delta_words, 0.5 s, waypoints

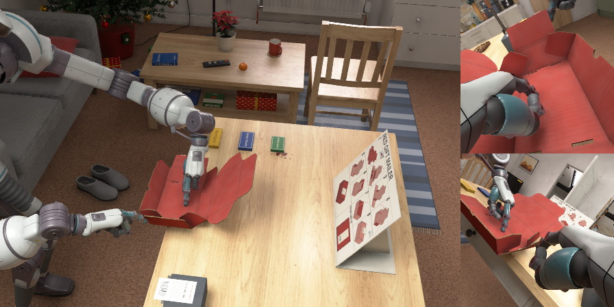R -319 1317 1138, 34 93 13, 87 -37 32, 0, tips 44 96 117, 41 138 149, 7 50 80. L -123 1384 1433, -11 99 -7, -9 6 99, 0, tips 44 -95 117, 40 -136 150, 7 -50 80. Base. Camera 2161, 1 64 76, 100 -2 0

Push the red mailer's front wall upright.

R left 26 up 21 away 5 tipnear 2 cw 4 tipleft 5t500500501i500498501m500500500 L left 1 down 16 away 4 tipaway 5t501499500i496519505m500500500 B500500500
